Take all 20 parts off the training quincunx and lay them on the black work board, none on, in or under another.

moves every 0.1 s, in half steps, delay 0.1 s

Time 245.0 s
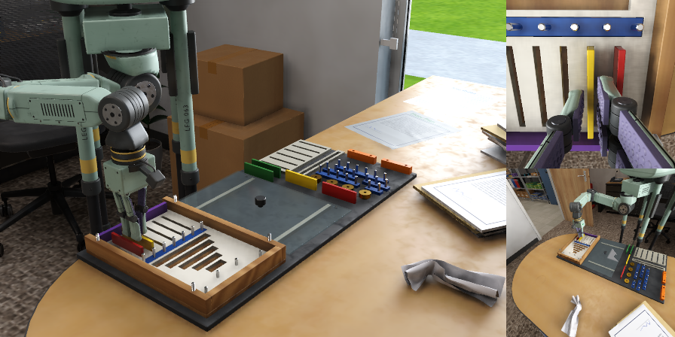C525 R440650516500600500435500424012e361597559

R500510500
hold
R500500500
hold
R500500500500500500488
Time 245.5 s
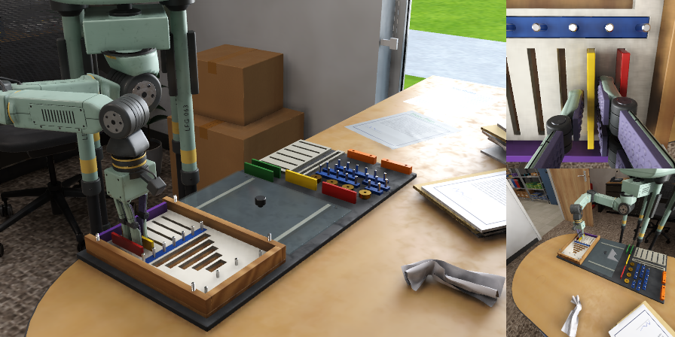C525 R440653516500600500435500424012e361599559

hold
hold
hold
hold
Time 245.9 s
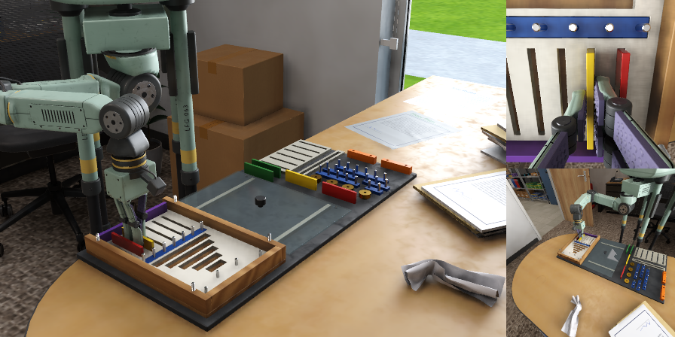C525 R440653516500600500435500424005e361599559

hold
hold
hold
hold
